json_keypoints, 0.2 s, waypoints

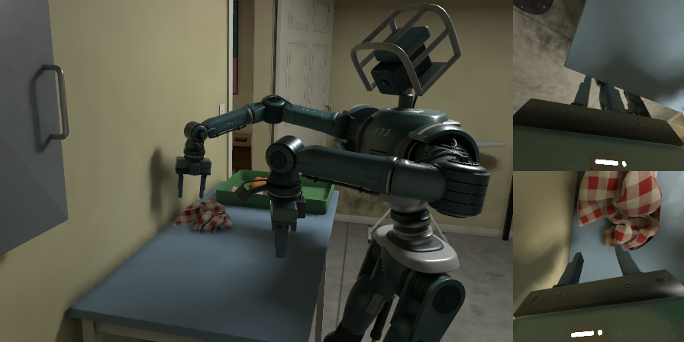R 606 -288 124, 9 -3 -100, -99 -7 -9, 58. L 445 292 182, -2 -17 -98, -16 -97 17, 26. Base. Camera 658 1111 561, -19 -95 -25, -98 19 2
{"right": {"points": [594.7, -284.4, 243.9, 644.8, -285.1, 128.0, 567.0, -290.7, 120.9]}, "left": {"points": [448.1, 312.3, 300.6, 441.5, 269.3, 186.4, 449.0, 314.1, 178.4]}, "base": [0.0, 0.0, 0.000]}

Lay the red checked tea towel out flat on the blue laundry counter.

{"right": {"points": [598.2, -288.9, 250.6, 648.4, -283.2, 135.3, 576.5, -307.5, 127.9]}, "left": {"points": [448.4, 312.2, 300.5, 441.8, 269.2, 186.3, 449.3, 314.0, 178.3]}, "base": [0.0, -0.1, 0.000]}
